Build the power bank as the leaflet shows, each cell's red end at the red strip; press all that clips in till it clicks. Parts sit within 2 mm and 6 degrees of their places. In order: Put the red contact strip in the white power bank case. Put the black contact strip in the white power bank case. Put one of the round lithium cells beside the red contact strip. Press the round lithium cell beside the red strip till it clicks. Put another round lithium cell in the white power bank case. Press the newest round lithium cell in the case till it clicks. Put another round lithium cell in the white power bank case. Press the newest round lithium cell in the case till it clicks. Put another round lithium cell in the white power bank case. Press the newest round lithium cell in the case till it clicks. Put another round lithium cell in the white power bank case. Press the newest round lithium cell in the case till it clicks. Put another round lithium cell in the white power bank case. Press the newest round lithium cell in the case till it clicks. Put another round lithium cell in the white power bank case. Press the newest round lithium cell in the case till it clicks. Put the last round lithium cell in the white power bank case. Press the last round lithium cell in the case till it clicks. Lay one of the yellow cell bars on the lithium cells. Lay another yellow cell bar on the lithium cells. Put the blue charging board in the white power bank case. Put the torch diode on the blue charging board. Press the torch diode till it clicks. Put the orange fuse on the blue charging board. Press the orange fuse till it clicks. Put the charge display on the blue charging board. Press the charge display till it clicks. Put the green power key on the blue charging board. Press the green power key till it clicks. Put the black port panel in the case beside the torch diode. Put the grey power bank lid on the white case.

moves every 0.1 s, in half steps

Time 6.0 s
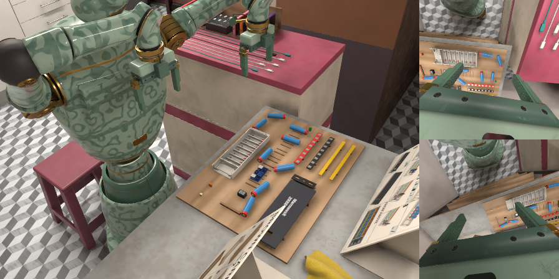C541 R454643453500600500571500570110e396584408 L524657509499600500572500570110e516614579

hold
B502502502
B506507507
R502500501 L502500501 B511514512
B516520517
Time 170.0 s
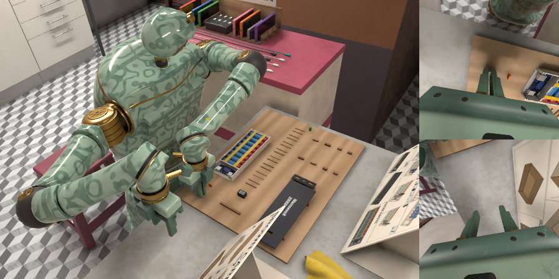C541 R457684376499600501577501437044e390656375 L475712425500600500561500579005e517638481

hold
hold
hold
L499480502
L502460507501500498500
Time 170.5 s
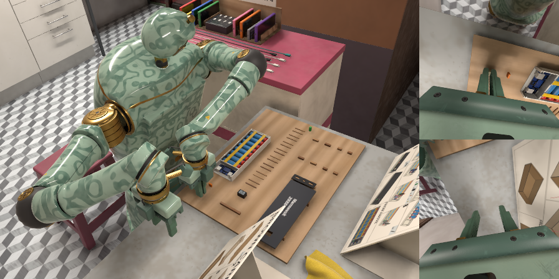C541 R457684376499600501577501437044e390656375 L476711425500600500561500579005e517637481

L519454527504500489500
L541456551505502478500
L562474574508502469500
L573494588512500464500
L559510571510500470500
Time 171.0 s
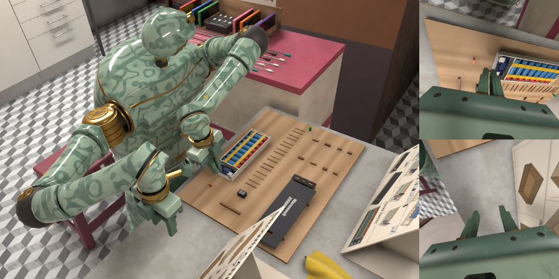C541 R457684376500600501577501437044e390656375 L489703442524597505560481578005e519623490

L533518542505500483500
L515514519502500492500
hold
hold
hold
L501506503
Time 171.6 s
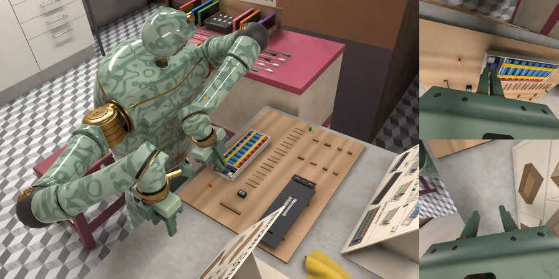C541 R457684376499600501577501437044e390656375 L492705446529595507559477577005e519621491

L503512503501500498500
L502514501
L500514500
L499510502
L499506502
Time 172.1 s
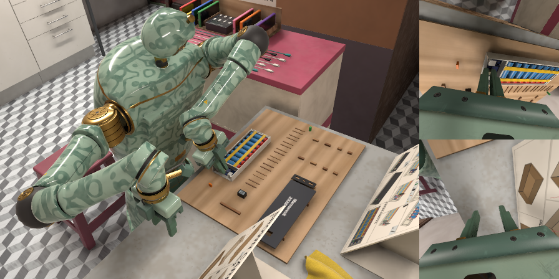C541 R457684376499600501577501437044e390656375 L493709446530595507559476577005e519623490

L497502501
L496500501
L494498500
L492500499
hold
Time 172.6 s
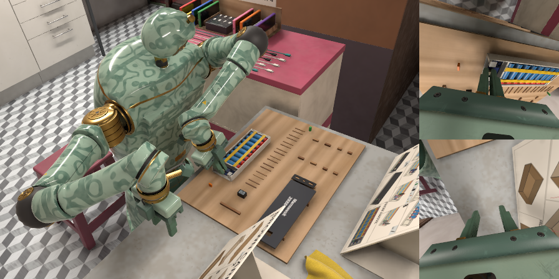C541 R457684376499600501577501437044e390656375 L492709446530595507559476577005e518623489

L497502501499502502500
L499502502498502512500
L502504501495500522500
L504504501493498527500
L504502501493500527500
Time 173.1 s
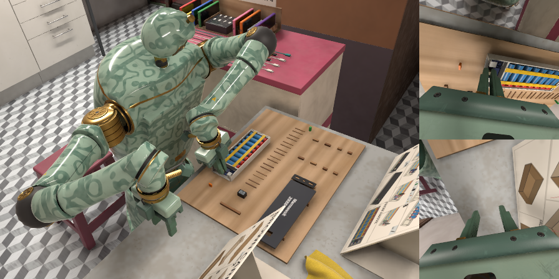C541 R457684376500600501577501437044e390656375 L492709446519598504561485578005e526626493

L504502501494500525500
L504502501495500523500
L502502501498500514500
hold
hold
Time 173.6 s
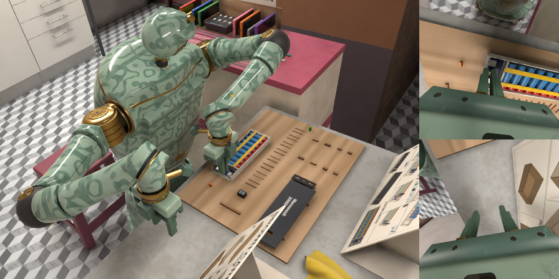C541 R457684376499600501577501437044e390656375 L492710446500600500563500578005e535632498

L499504502
L499508502
L499512502
L499516502
hold
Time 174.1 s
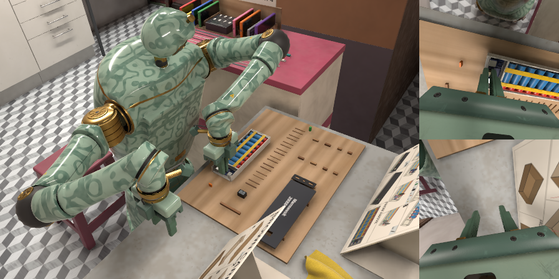C541 R457684376500600501577501437044e390656375 L492710446500600500563500578005e535632498

hold
L499506502
L499500502
hold
hold
hold
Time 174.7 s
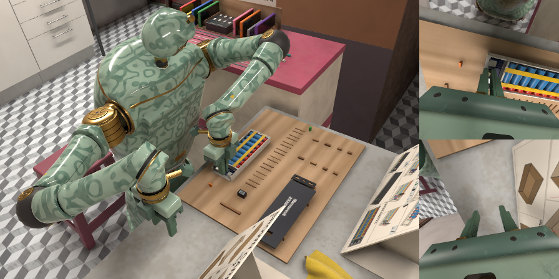C541 R457684376499600501577501437044e390656375 L493710446500600500563500578005e535632498

L499498502
hold
L499492502
L497486501501500498500
L499488502505500485500
L500494500508500469500e444470465
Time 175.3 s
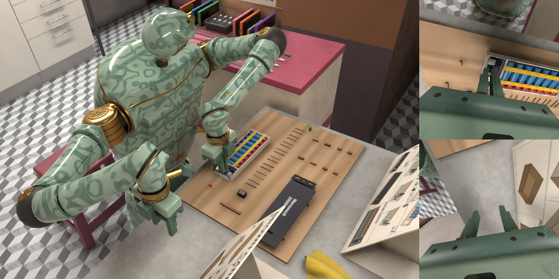C541 R457684376499600501577501437044e390656375 L493708446505600502563495578005e533629497

L498496499508500461500
L498496499508500463500
L499496502505500478500
hold
hold
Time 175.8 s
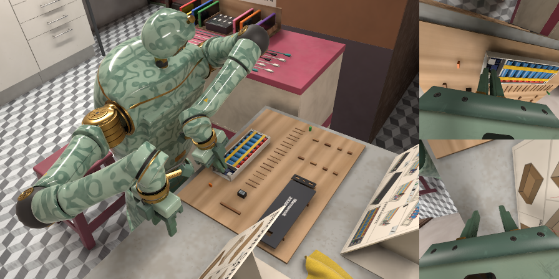C541 R457684376499600501577501437044e390656375 L492707446529595507559476577005e519623490

L500500500500502500500
hold
hold
L499502502
L497508501
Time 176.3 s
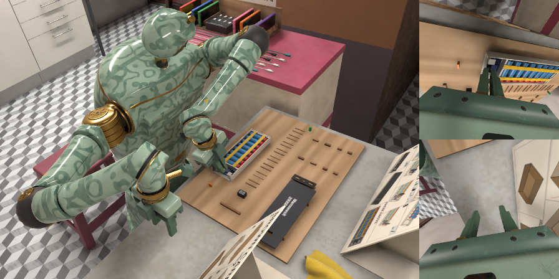C541 R457684376499600501577501437044e390656375 L492708446529595507560476577005e519623490

L497508501
L499504502
L497502501
L496500501
L494500500
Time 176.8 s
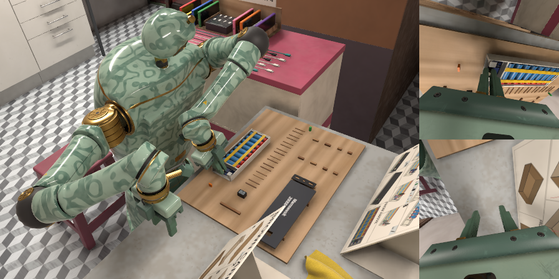C541 R457684376499600501577501437044e390656375 L492709446529595507560476577005e519624489

L494498500
L496500501
L497502501499502502500
L500502500497502510500
L502500501494500519500
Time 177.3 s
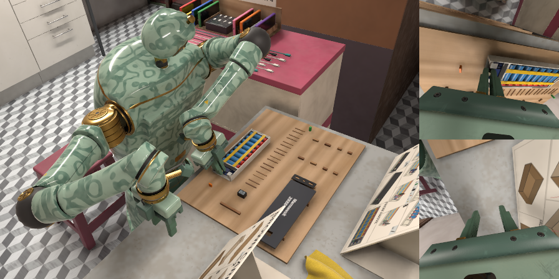C541 R457684376500600501577501437044e390656375 L491710446526596506561479576005e520625490

L504500501493500527500
L502500501495500530500
L501500503495500528500
L501500503495500523500
L500500500498500514500
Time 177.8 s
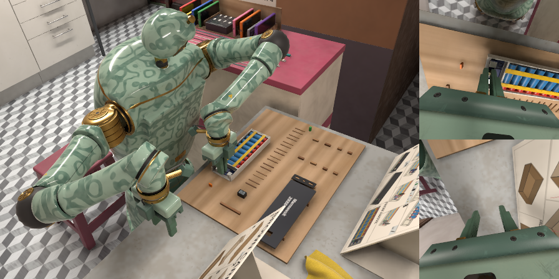C541 R457684376500600501577501437044e390656375 L492710446501600500564499577005e535632498

hold
hold
hold
L499494502
L499488502499500497500
